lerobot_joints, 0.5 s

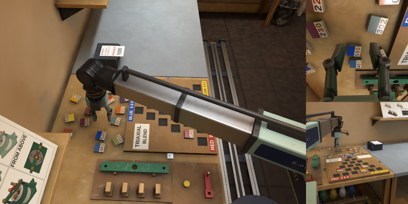R joints 22 91 182 182 5 -93 66, 811 -292 73, -1 10 -100, -100 -4 0, 46. Torso joints 648. Base. Camera 595 210 842, 2 -60 -80, -100 -4 0
{"j1.pos": 22.4, "j2.pos": 90.8, "j3.pos": 182.4, "j4.pos": 182.4, "j5.pos": 5.1, "j6.pos": -93.3, "j7.pos": 65.7, "grip.pos": 48, "t1.pos": 648.1, "forward.pos": 0.0, "left.pos": 0.0, "turn_left.pos": 0.0}

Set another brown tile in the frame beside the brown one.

{"j1.pos": 16.0, "j2.pos": 90.4, "j3.pos": 233.3, "j4.pos": 233.3, "j5.pos": 0.3, "j6.pos": -90.7, "j7.pos": 71.4, "grip.pos": 48, "t1.pos": 648.1, "forward.pos": 0.0, "left.pos": -0.3, "turn_left.pos": 0.0}
